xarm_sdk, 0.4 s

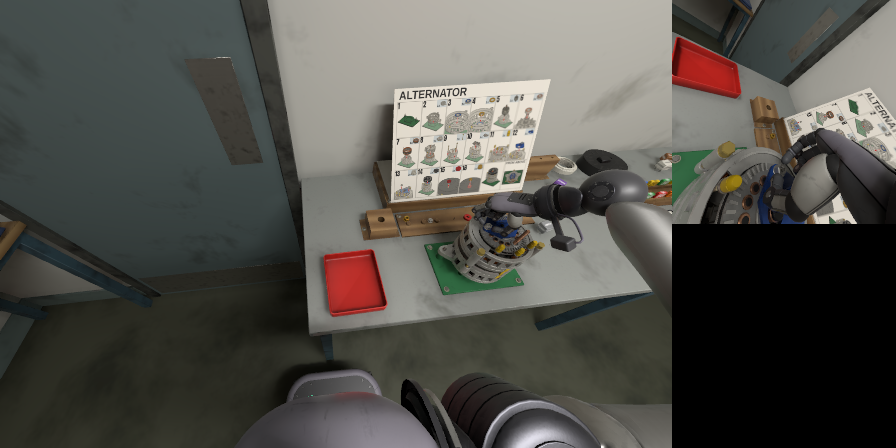R 399 -376 165, 0 0 -100, 78 62 0, 8, tips 14 24 90, 15 54 91, 5 37 55, -8 34 50. Base. Head -6 54. Camera 122 -10 613, 58 -6 -81, -10 -100 0
arm.set_servo_cartesian([399.3, -375.6, 165.5, -179.8, 0.1, 128.3])
arm.set_gripper_position(88)
arm.move_thumb(14.5, 24.3, 89.9)
arm.move_index(14.7, 53.6, 91.4)
arm.move_middle(5.0, 36.9, 55.4)
arm.move_ring(-8.2, 34.2, 49.7)
base.move(0.0, 0.0, 0.0)
head.move(-5.6, 54.4)

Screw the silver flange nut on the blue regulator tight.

arm.set_servo_cartesian([399.4, -375.7, 165.7, -179.9, 0.0, 143.3])
arm.set_gripper_position(23)
arm.move_thumb(14.5, 28.4, 89.9)
arm.move_index(14.6, 48.9, 91.4)
arm.move_middle(5.0, 36.9, 62.4)
arm.move_ring(-8.2, 34.2, 55.7)
